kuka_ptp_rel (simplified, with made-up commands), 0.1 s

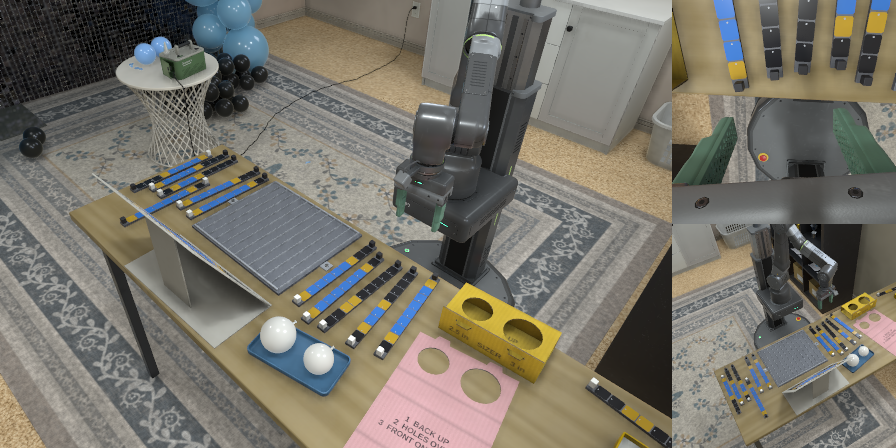R joints -29 19 98 0 63 21, 435 132 162, 0 0 -100, 14 -99 0, 75. Torso joints 337. Base. Camera 1175 572 841, -57 -52 -64, -69 72 2

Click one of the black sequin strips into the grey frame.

PTP_REL {A1 -0.28, A2 1.84, A3 1.27, A4 -0.01, A5 -3.12, A6 0.29}
GRIP(35.0)
